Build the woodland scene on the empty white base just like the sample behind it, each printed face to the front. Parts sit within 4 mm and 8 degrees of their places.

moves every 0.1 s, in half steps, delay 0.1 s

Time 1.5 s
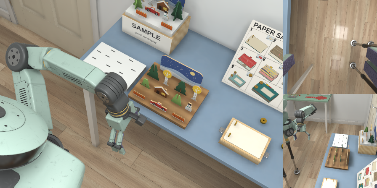C555 R500751383522597491454502411120e414718435

hold
B500501500
B500505500
B501511500
B502517500
B502522499
B502526499
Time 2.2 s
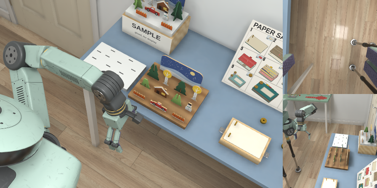C555 R497751385522597491454502411120e411718437

B503530499
B503534500
B504538499
B504540499
B504543499
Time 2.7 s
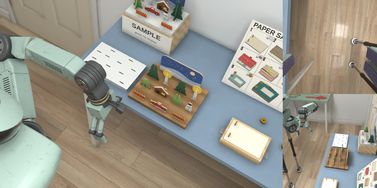C555 R484751394522597491454502411120e397718446

B504544499
B504544499
B504544499
B504543499
B504541499
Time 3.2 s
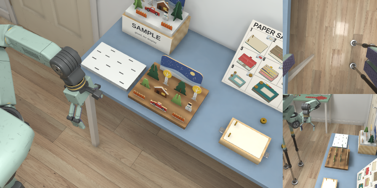C555 R465751406522597491454502411120e379718459

B503539500
B503537500
B503534499
B503529499
B502525499
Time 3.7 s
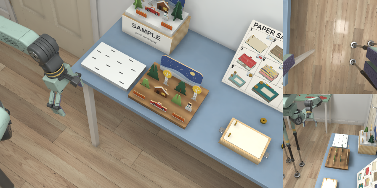C555 R448751417522597491453502412120e362718470

B502520500
B502515500
B501509500
B500504500
hold
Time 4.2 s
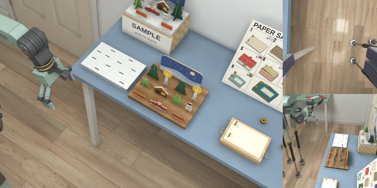C555 R440751423522597491453502412120e354718476

hold
hold
hold
R526500501498500498460e527502507
R555500502498502498460e563514520
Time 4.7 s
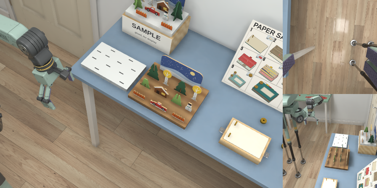C555 R440751423522597491453502412120e354718476

R585502504497502495460e586512521
R599504505497502495460e589504513
R609502505497502493460e603518514
R613504504497502493460e602524512
R613508504495502493460
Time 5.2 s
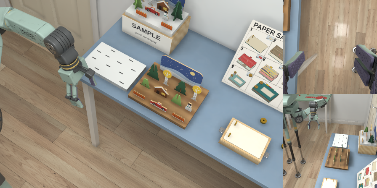C555 R461751424525596488452501412092e375720480

R613510504496502491460
R613510504498502491460
R611512505498504491460
R611514505498504491461
R613518506496502491500
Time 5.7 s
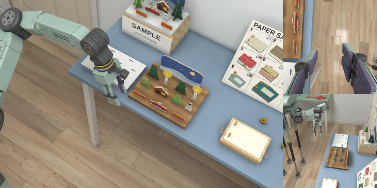C555 R493754425530594483449500414041e398723478

R613522506495502493500
R609524507495502493500
R609528505498502491500
R607532506498502491500
R603538504496502491500
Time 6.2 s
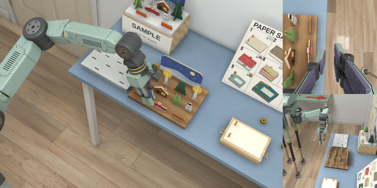C555 R519759426533592479448500415016e418728472

R603544506496502491500
R599548505498502491500
R589550505497502493500
R569544503497500493500
R544532504
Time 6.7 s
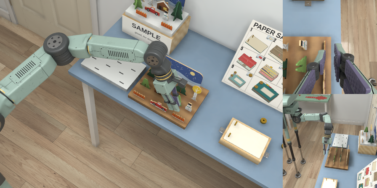C555 R546772427537589475445499416016e436737462

R522516502
R508506502500500498500
hold
R500500502
R500504500
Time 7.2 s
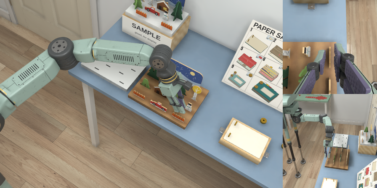C555 R550775427539588475446500416016e439740459

R500522500
R500546500
R500560502498500498500
R500560500498502498484
R500550500
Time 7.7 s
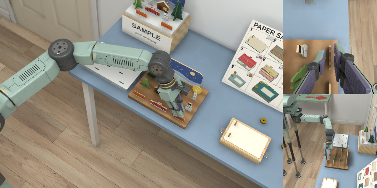C555 R550783427540588474446500416016e438744461

R500534500500500500500
R498516500
R498506500
hold
hold
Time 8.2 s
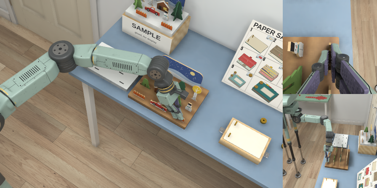C555 R550790427540588474445500416003e438748462

R500492500500500502500
R500474502501500504500
R495440505
R486416511
R467410524
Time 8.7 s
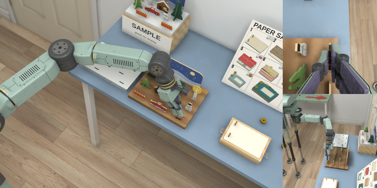C555 R549783428539589474445500416003e438744461

R448414539498500500500
R427436553
R414462563
R410486566
R407496568
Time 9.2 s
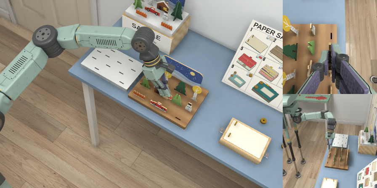C555 R533766440540588474446500416003e425736470

R407502568498500500500e407522549
R405504569
R407504570
R405506567500502500500
R412520562
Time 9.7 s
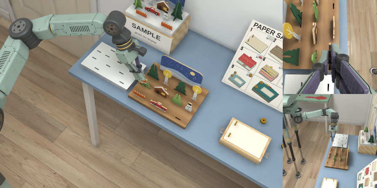C555 R508766458541588474446500416003e400740482

R419540560
R436566549
R457582530
R479576514
R493554505
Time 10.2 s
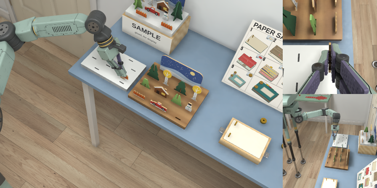C555 R492778470541587474445500416003e380750487

R498528502
R500510500
R500502500
hold
hold
hold
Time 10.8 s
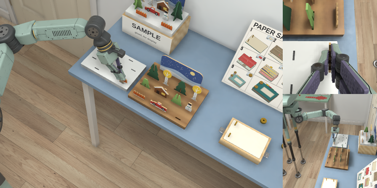C555 R491786470540588474445500416003e379754487

R500502500500500502500
R502506498499498504500
R502508498
R500510500
R500512500
R500516500
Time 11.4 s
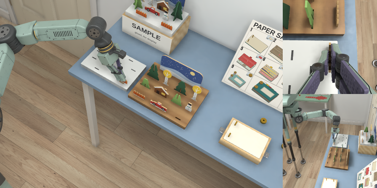C555 R491787470539588474446499416003e379754487

R500514500
R500510500
R500506500
hold
hold
R500502500502500500510
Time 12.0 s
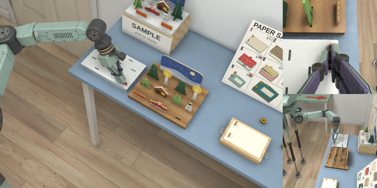C555 R492790470539588474446499416003e379755487

hold
hold
hold
hold
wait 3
R500482500498500500500
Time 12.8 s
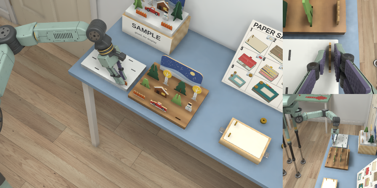C555 R492790470539588474446500416016e379755487

R502462498
R515442487
R530434471
R554448453
R571472438500502498500
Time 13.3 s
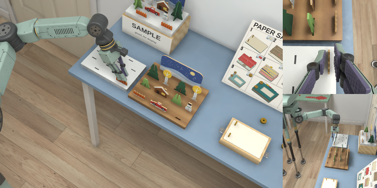C555 R493782469539588474446499416016e383749487

R572504435
R560524444
R537536466
R517540485
R504526499
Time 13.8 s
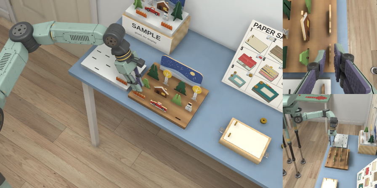C555 R509779454539588474445499416016e399747484

R500512500
hold
hold
R500512500502500500500
R498524500
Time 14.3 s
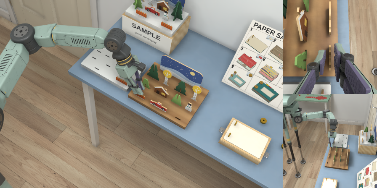C555 R510784453540588474445500416016e399749484

R498530500
R500528500500500502484
R500522500
R500514500500500500500
hold
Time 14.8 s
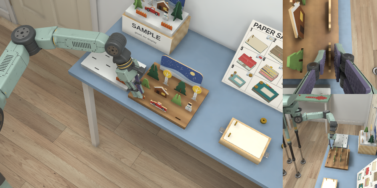C555 R510791453539588474445500416016e399751484

hold
hold
hold
hold
hold
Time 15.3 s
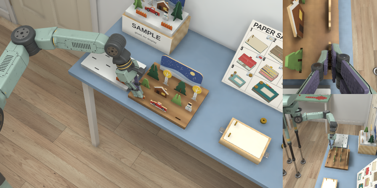C555 R510791453539588474445500416004e398752484

hold
hold
R502484500500498500500
R500464500
R490440508
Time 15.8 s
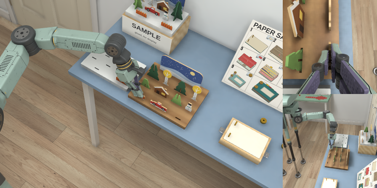C555 R510791453539588474445500416003e398751484

R474430519
R450438539
R426464555
R414488565
R409498568e415524510
